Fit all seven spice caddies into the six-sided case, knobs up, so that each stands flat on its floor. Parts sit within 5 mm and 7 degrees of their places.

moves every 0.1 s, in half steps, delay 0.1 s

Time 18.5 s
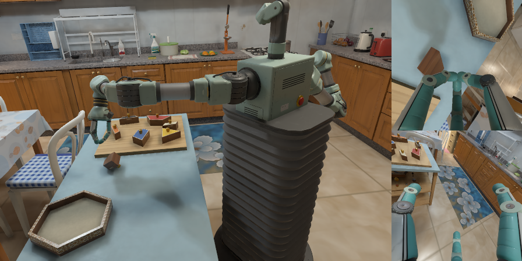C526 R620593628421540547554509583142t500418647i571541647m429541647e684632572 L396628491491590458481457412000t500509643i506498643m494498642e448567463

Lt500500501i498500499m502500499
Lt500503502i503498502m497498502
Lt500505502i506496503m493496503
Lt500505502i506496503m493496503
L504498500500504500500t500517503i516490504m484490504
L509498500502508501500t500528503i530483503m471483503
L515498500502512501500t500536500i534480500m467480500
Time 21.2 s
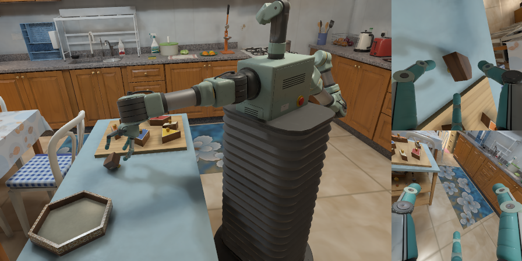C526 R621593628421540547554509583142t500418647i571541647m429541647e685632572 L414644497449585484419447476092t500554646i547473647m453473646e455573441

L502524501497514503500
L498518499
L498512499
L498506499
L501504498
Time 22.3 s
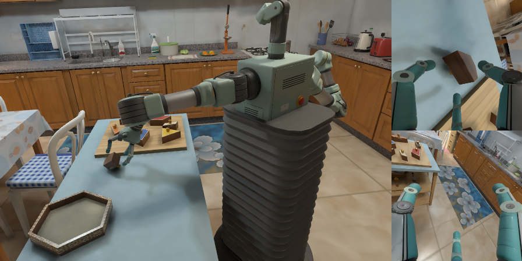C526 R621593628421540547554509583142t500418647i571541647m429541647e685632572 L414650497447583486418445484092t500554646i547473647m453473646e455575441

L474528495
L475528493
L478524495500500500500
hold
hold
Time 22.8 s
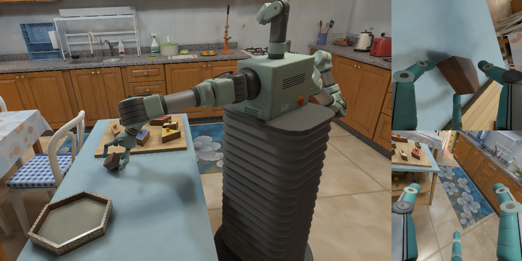C526 R620593628421540547554509583142t500418647i571541647m429541647e684632572 L408656496447583486418445485092t500554646i547473647m453473646e454576442

hold
L501498498t500495500i497501500m504502500
Lt500488500i490505500m511506500
L501498498t500488500
Lt500488500i490506500m510506500
Lt500488500i490506500m510506500
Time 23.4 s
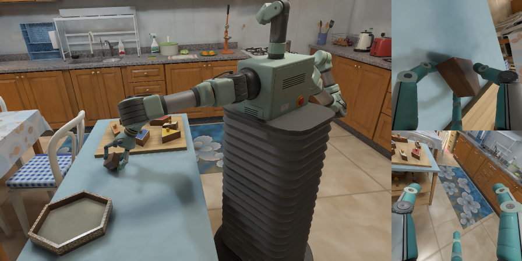C526 R620593628421540547554509583142t500418647i571541647m429541647e684632572 L408656496447583486418445485069t500541647i538478647m463479647e454577443

Lt500488500i489506500m510506500
Lt500499500i489506500m510506500
Lt500497499i497502499m503502499
Lt500492497i494505497m507505497
Lt500487496i490507495m510507495
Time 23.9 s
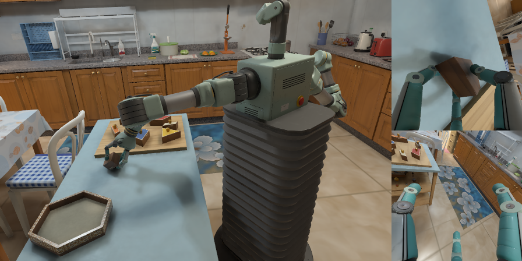C526 R620593628421540547554509583142t500418647i571541647m429541647e684632572 L408656496447583486418445485053t500537647i528482647m472483647e454577443

hold
Lt500486496i490508496m510508496
hold
Lt500486497
hold
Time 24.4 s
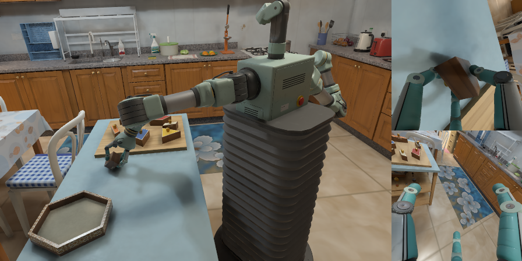C526 R620593628421540547554509583142t500418647i571541647m429541647e684632572 L408656496447583486418445485044t500535646i522483644m478483644e454577443

hold
L504490500502496496500
L506484501501492494500
L504476502503484488500
L502472501505476485500
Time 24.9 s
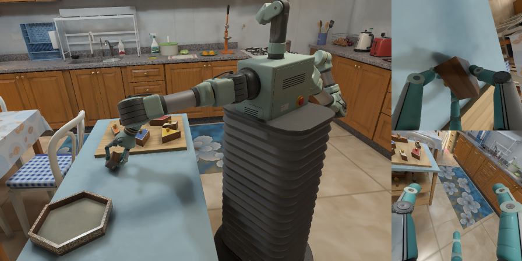C526 R620593628421540547554509583142t500418647i571541647m429541647e685632572 L408655496449585485417447482043t500535647i521483644m479483644e454577443

L503468499506468481500e491486520
L505468498507462479500e491484520
L508468497508460477500
L510472493510460478500
L512474492512462479500
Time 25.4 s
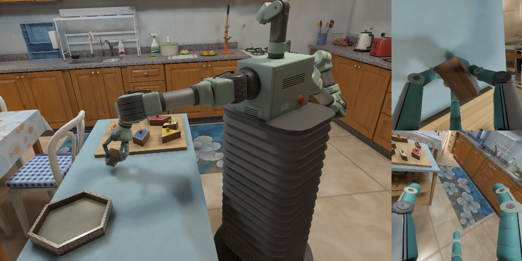C526 R620594628421540547554509583142t500418647i571541647m429541647e684632572 L410649496468592479418462457043t500535647i521483644m479483644e453573446

L513476491512462479500
L516480490514462480500
L516482490515460481500
L518486489515460481500
L519488487517460481500
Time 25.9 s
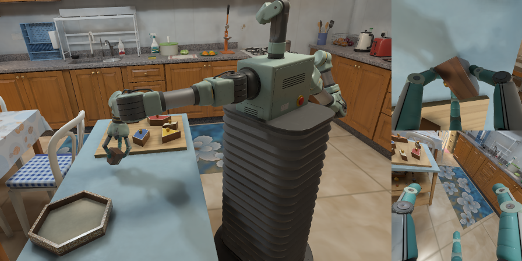C526 R620593628421540547554509583142t500418647i571541647m429541647e684632572 L413646494486597482428477435043t500535647i521483644m479483644e453573445

L519492487518462484500
L519494487520462485500
L522496486519460487500
L522496486521460488500
L522496486521460488500
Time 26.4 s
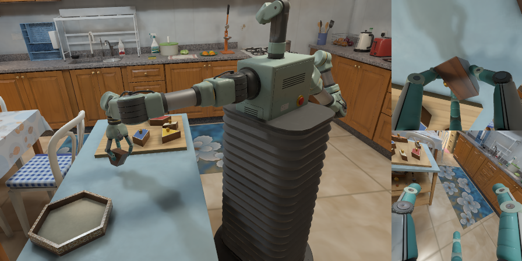C526 R620593628421540547554509583142t500418647i571541647m429541647e684632572 L417646492501600493448495415043t500535647i521483644m479483644e455573440

L523498484523462488500
L523500484522462490500
L525502485523462493500
L525504485523460493500
L525506485525460494500
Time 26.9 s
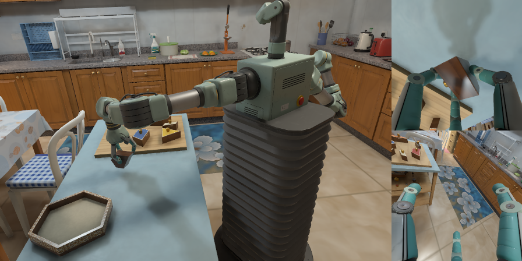C526 R620593628421540547554509583142t500418647i571541647m429541647e684632572 L422646490508599511474512404043t500535647i521483644m479483644e460572431

L522510486524462496500
L518514489523466497500
L512516492516474499500
L506514496512482499500
L503510497
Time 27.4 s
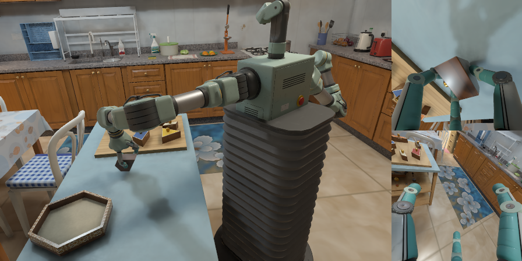C526 R620593628421540547554509583142t500418647i571541647m429541647e684631572 L425649488506596527498528404043t500535647i521483644m479483644e466571423

L503506499
hold
hold
hold
L503496499499500502500
L502498501492500503500
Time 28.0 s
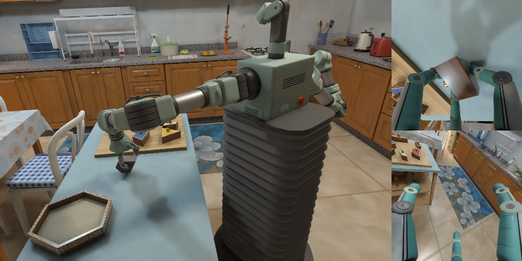C526 R620593628421540547554509583142t500418647i571541647m429541647e684631572 L425651488506595529501529404043t500535647i521483644m479483644e466571422

L501500503485500504500
L502504505480500506500
L505508504480498506500
L503510503482498505500
L504510502485500504500
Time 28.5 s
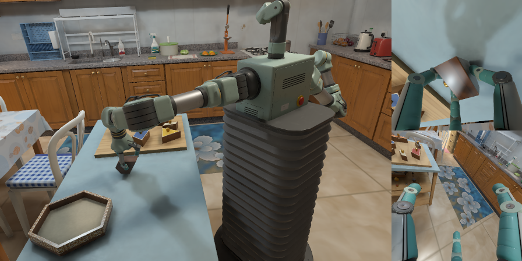C526 R620593628421540547554509583142t500418647i571541647m429541647e684631572 L425652488503598519500519402043t500535647i521483644m479483644e465571424

L502510501488500503500
R503498499 L504510500493500501500
L504508500
L503506499
hold
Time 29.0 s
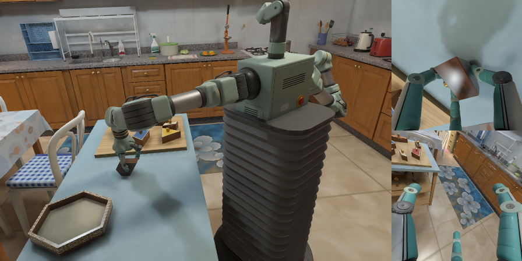C526 R620593628421540547554509583142t500418647i571541647m429541647e684631572 L425655488501599512500512401043t500535647i521483644m479483644e463572427

L503496499
hold
hold
hold
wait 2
Lt500489497i497506499m504506499
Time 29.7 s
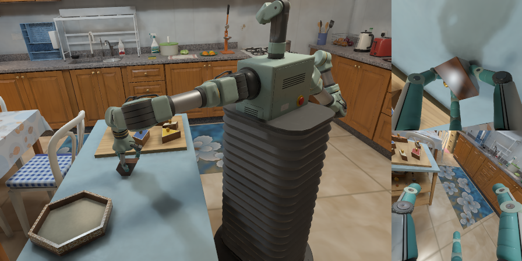C526 R620593628421540547554509583142t500418647i571541647m429541647e684631572 L425655488501599512500512401043t500535647i520483644m479483644e463572427

Lt500495499i499503500m502503500
Lt500501500i501500500m499500500
L501498498t500502500i501499500m498499500
Lt500503500i503499500m497499500
Lt500503500i504498500m496498500
Lt500506500i512496501m489496501
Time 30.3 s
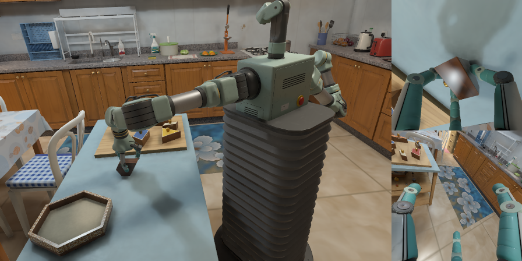C526 R620593628421540547554509583142t500418647i571541647m429541647e684631572 L425655488501599512501512401047t500538647i522482644m478482645e463572427

Lt500504500i511497502m489497502
Li510498502m490499502
hold
L502496501
L502486501i502500500m498500500
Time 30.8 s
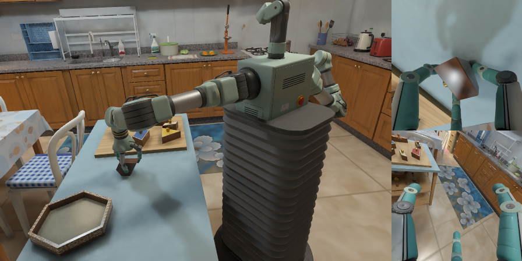C526 R620593628421540547554509583142t500418647i571541647m429541647e684631572 L425655488501599512501512401066t500542647i534479646m465479647e463572427

L502470501t500497500i498502500m502502500
L503450499499506502500t500488500i491506500m510506500
L503436499497512503500t500487499i490506500
L501438503490526502500t500487499i490506500m511506500
L500448509485538504500t500497499i499502499m501502499
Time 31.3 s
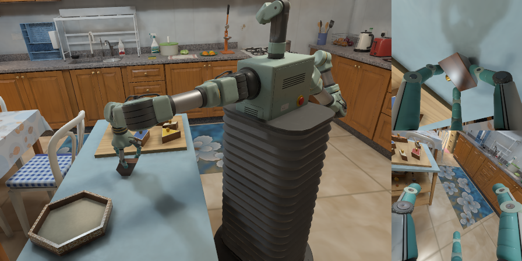C526 R620593628421540547554509583142t500418647i571541647m429541647e684631572 L425649488501599512498512401053t500535647i530482647m471482647e463571426

L499464517481548502500t500493497i495506497m505506497
L496474523479552502500t500488496i490509495m510509495
L495482524478554501500t500486495i489509495m511510495
L496488527478554499500t500487496i490508496m511508496
L496494527478556499500
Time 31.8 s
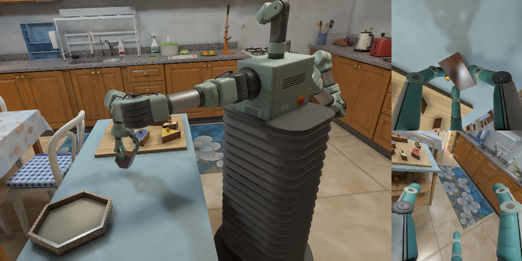C526 R620593628421540547554509583142t500418647i571541647m429541647e684631572 L424642491501600499466499406046t500535647i524483645m476484645e459572432

L496500527477554496500
L497508525478554495500
L498514523479554493500
L499518517480552491500
L499520513480550491500
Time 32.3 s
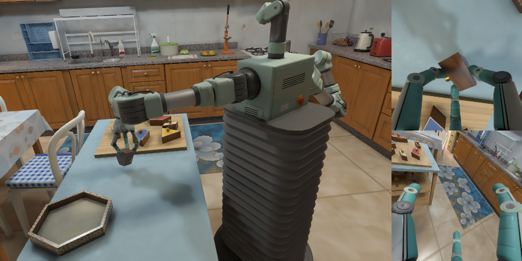C526 R620593628421540547554509583142t500418647i571541647m429541647e684631572 L423643496501599483432488427043t500534647i522483644m479483645e454574444

L499518506482542492500m505509497
L501514503485532493500
L502508501
L503504499496508498500
L503502499
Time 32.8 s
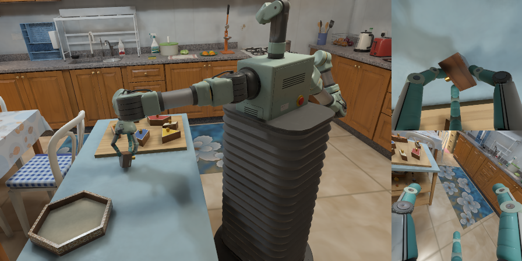C526 R620593628421540547554509583142t500418647i571541647m429541647e684631572 L423647498500596471414485451043t500535647i522483644m479483645e451575452

L503500499500502500500
hold
hold
hold
L503496497504496500500
L502496495511490501500i495509497m504509497
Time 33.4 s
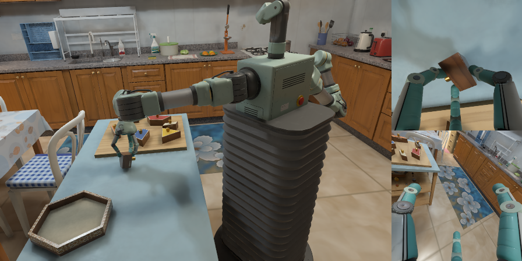C526 R620593628421540547554509583142t500418647i571541647m429541647e684632572 L423647498500596471413485452043t500535647i522483644m479483645e451575452

L502496490519482502500
L501498487524474505500
L504500486531470505500i494507498m506507497
L504502486533468504500
L506502487533470504500
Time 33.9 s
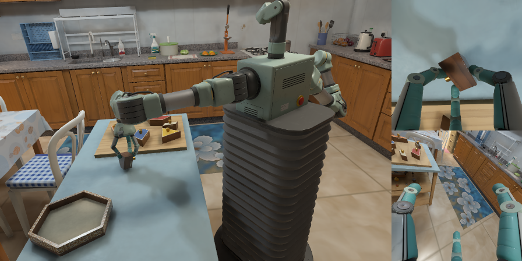C526 R620593628421540547554509583142t500418647i571541647m429541647e684631572 L423648497501599483420491440043t500535647i522484644m479484645e453575445

L504504486529472504500
L505504489525476503500
L503506493519482502500
L503506497513488501500
L503508497
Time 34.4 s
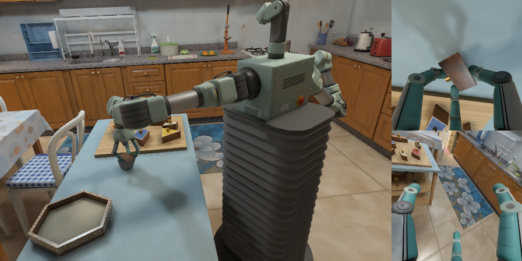C526 R620593628421540547554509583142t500418647i571541647m429541647e684631572 L424649495500600504434503425042t500535647i521483645m480483645e458574434

hold
Li496508497m505508497
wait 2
Lt500492498i497505499m503505499
Lt500499500i500501500m500501500
Lt500501500i501499500m499499500
Lt500503500i502499500m497499500
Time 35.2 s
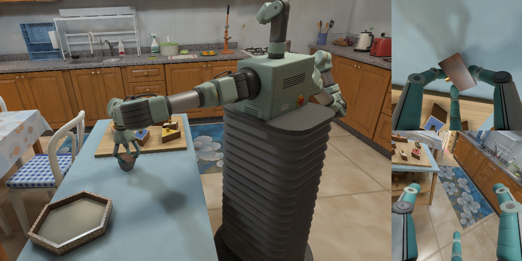C526 R621593628421540547554509583142t500418647i571541647m429541647e684631572 L424650495499600506435504424043t500535647i521483645m480482645e459574433

Lt500503500i504499500m496499500
L501500498t500506500i509497501m491497501
Lt500508500i514496502m486495502
Lt500505500m488497502
Li509498501m491498501
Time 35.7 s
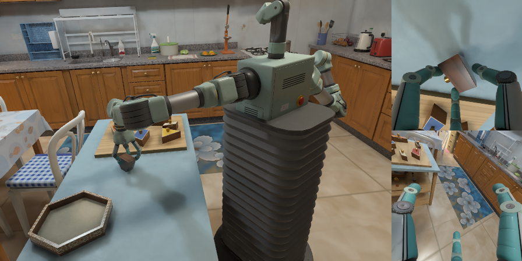C526 R620593628421540547554509583142t500418647i571541647m429541647e684631572 L424651495500600506436505424066t500544647i533479646m467478646e459574433

Lm496500500
L502492501
L502478501m499500500
L502464501499504502500m499500500
L503454499497512503500
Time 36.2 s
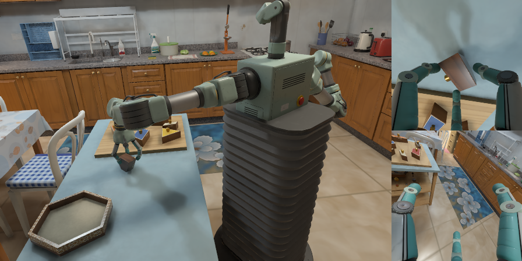C526 R620593628421540547554509583142t500418647i571541647m429541647e684631572 L424649495500600506435505424071t500544647i537478646m463478647e459574433

L504454502494522504500
L506460507490532507500
L508472510488538508500
L511482514487542509500
L512488517485544509500t500493500i495504500m506504500
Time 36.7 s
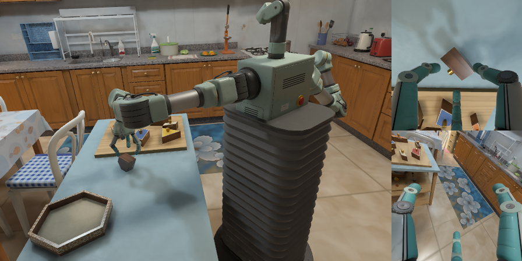C526 R620593628421540547554509583142t500418647i571541647m429541647e684631572 L424642496496600501422498437071t500544647i537478646m462478647e459573433

L512492517486544507500t500488500i490506500m510506500
L512494517484544506500t500488500i490506500m510506500
L512496517484544506500t500487500i490506500m510506500e484498530
L511498518482544505500t500494500i491505500m509505500e482498534
L510500518483544503500t500494500i496502500m504503500e483494532
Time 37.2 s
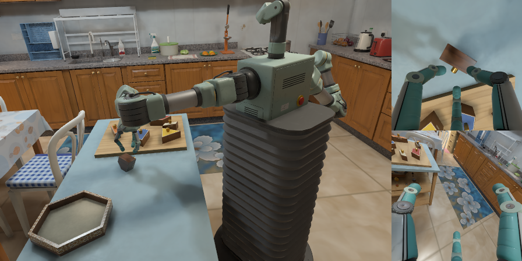C526 R620593628421540547554509583142t500418647i571541647m429541647e684631572 L427641500490599491406488469041t500527647i525486647m475486647e456573439

L510504516483544503500i496502500m504502500e486500531
L511506514481544502500t500495499i496502499m504502499
L511510514481542502500t500499500i499501500m502501500
L508514510480542500500i499501500
L507516508483540499500t500501500
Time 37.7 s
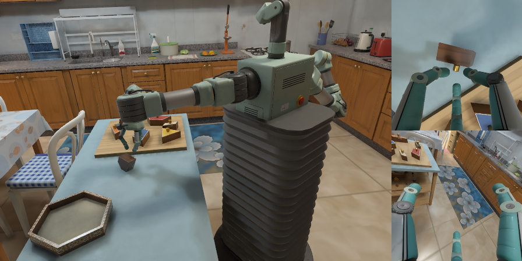C526 R620593628421540547554509583142t500418647i571541647m429541647e684631572 L428642502485597483401484498032t500523647i521488646m479488646e453573444

L505514502485534500500
L504510502489524499500
L503506499494514499500
hold
hold
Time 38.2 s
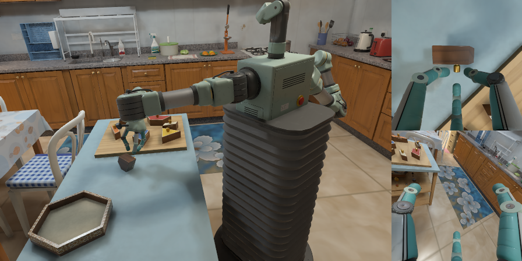C526 R620593628421540547554509583142t500418647i571541647m429541647e684631572 L429645503481596478403486519032t500524647i521488646m479488647e452574448

hold
hold
L502506501
L502514501
L501528503
L503538503499500502500
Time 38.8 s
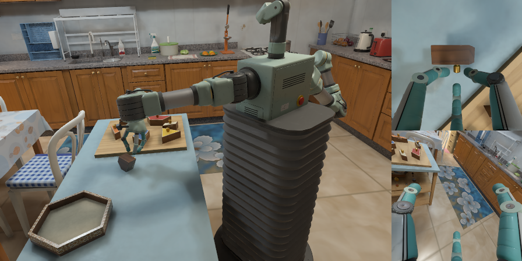C526 R621593628421540547554509583142t500418647i571541647m429541647e684631572 L429647503482596478403486520032t500524647i521488646m479488647e452574449

L503544503
L502546501
L501538498502502501500
L501528498
L503516499
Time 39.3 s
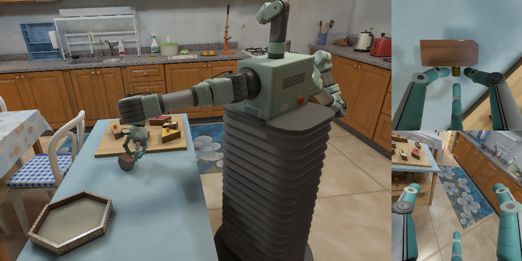C526 R620593628421540547554509583142t500418647i571541647m429541647e684631572 L429657504481596478403485520032t500524647i521488646m479488647e451578451

L503506499
hold
Lt500496500i497502500m504502500
Lt500488500i490506500m510506500
Lt500488500m510506500
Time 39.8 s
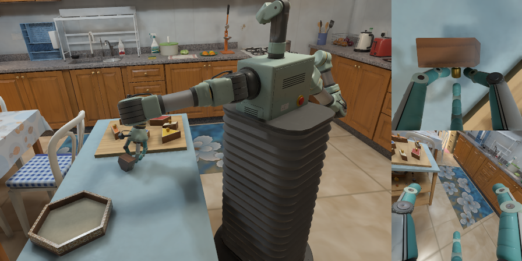C526 R621593628421540547554509583142t500418647i571541647m429541647e684631572 L429658504481596478403485521029t500522647i520489646m481489647e451579451

Lt500498499i498501499m502502499
Lt500499498i497502497m502501497
hold
Lt500495499i494504498m505502499
Lt500495499i495504499
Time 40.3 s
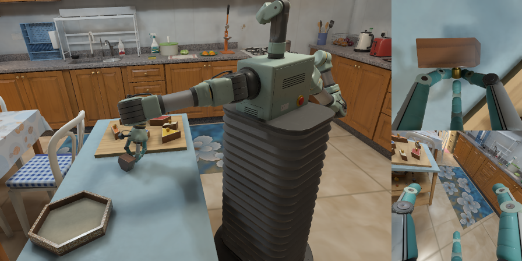C526 R620593628421540547554509583142t500418647i571541647m429541647e684631572 L429658504481596478403485521016t500517646i515491646m488493644e451579451

Lm503502500
hold
Li496505498
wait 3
L500492496501500498500
L494486493503500497500
L491478487506498496500
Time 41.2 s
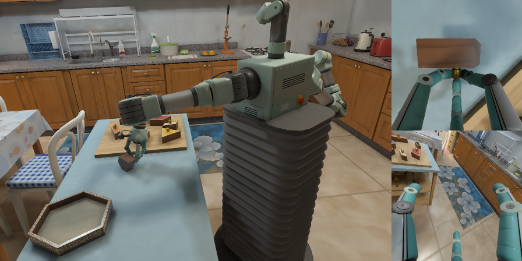C526 R620593628421540547554509583142t500418647i571541647m429541647e684631572 L429657504481596478403486521012t500515646i514491647m491495645e451579451

L488474483508498493500
L485472480510500492500
L484472477511500490500
L479474473513500491500
L478476472513500491500i497501499
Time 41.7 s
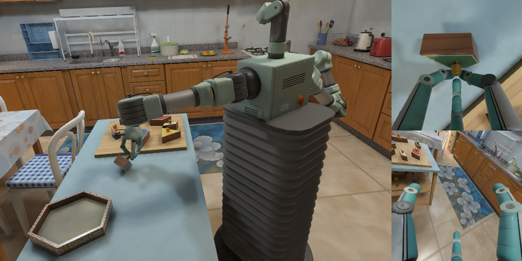C526 R620593628421540547554509583142t500418647i571541647m429541647e684631572 L426653500487598484402490519007t500512645i511494645m491495645e453576445

L475480469514500489500
L475482469514500489500t500500502i500499502m499500502
L482488476t500501500i500500501m500500501
Lt500502501i502499501m498499501
Lt500499499i498501499m501500499
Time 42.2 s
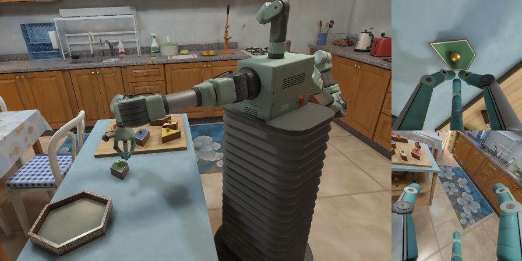C526 R620593628421540547554509583142t500418647i571541647m429541647e684631572 L421650495494600493402495518007t500512646i510494646m490495646e456574438

Lt500501501i500500501m499499501
L503492499t500507501i507496501m493496501
L503480499t500511501i511494501m489494501
L503464499500502500500
L501446498502508501500
L500436496506518501500
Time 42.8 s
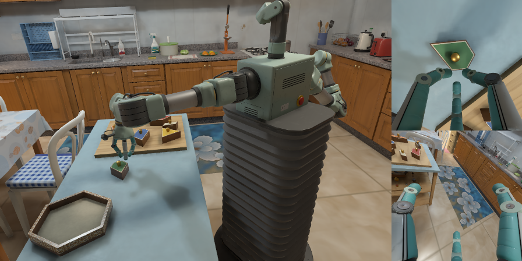C526 R620593628421540547554509583142t500418647i571541647m429541647e684631572 L421647495494600493402495519026t500522647i518490647m482490646e456574438

L494440489513536501500
L491454481518552504500
L485470471522564505500
L480482467523568508500
L478492466523568513500
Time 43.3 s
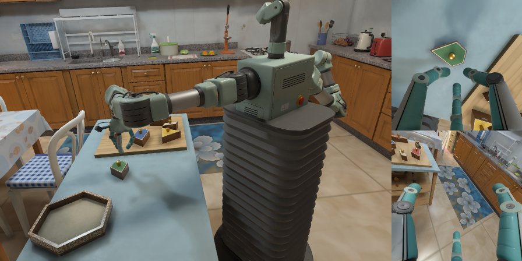C526 R620593628421540547554509583142t500418647i571541647m429541647e684631572 L419637493492600504410491543031t500523647i520488647m479488647e460571430

L480502467522568514500
L481512469520568518500
L484520473520564520500
L489524480520558520500
L495524487516548518500
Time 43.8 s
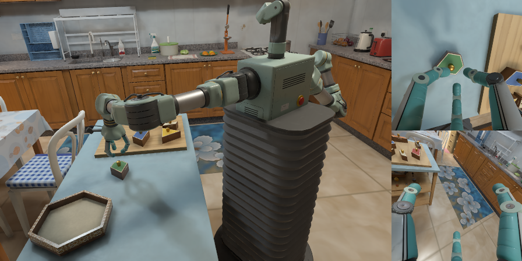C526 R620593628421540547554509583142t500418647i571541647m429541647e684631572 L415638487489596524443474578031t500523647i520488647m479488647e467569421

L498520490511536514500
L500512496508524512500
L502506496
L503504499503506503500
hold
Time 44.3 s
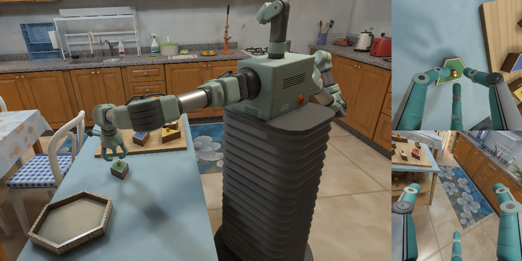C526 R620593628421540547554509583142t500418647i571541647m429541647e684631572 L414642485487593535467463587031t500523647i520488647m479488647e470569418

hold
hold
L509502504
L516510509
L516528509
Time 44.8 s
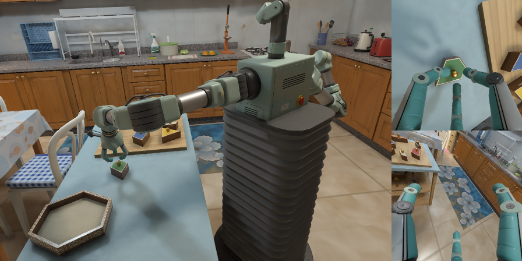C526 R620593628421540547554509583142t500418647i571541647m429541647e684631572 L414643485487593536468462587031t500523647i520488647m479488647e470569417

L511544505t500495500i495502500m504502500
L505548502t500488500i489506500m510506500
L503542499m511506500
L501526498t500496498i494504497m506503498
Lt500494495i491505493m509505494
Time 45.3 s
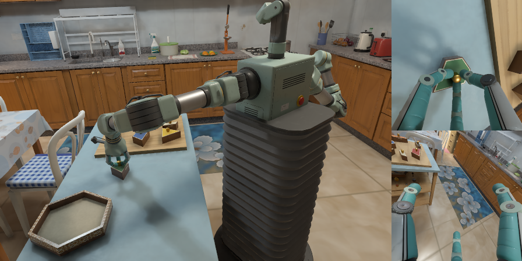C526 R620593628421540547554509583142t500418647i571541647m429541647e684631572 L415652487487593536468462587015t500515648i514492648m486492648e469570419

L503504499t500488492i485508489m515508489
Lt500486492i483507490m516508490
Lt500487493i484507491
L503496499
L503492499
L503482499
L500460500500500500500
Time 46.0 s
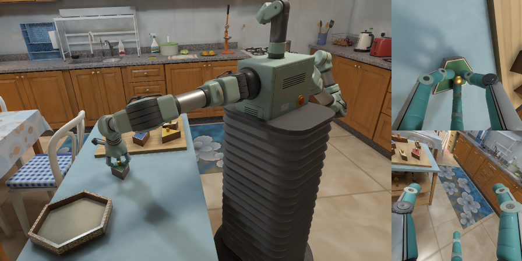C526 R620593628421540547554509583142t500418647i571541647m429541647e684631572 L416653487487593535468462587013t500515645i513494645m487494645e468570420

L502436501
L502408501e515494481
L503390499e515494481
L503396499e513498486
L503414499
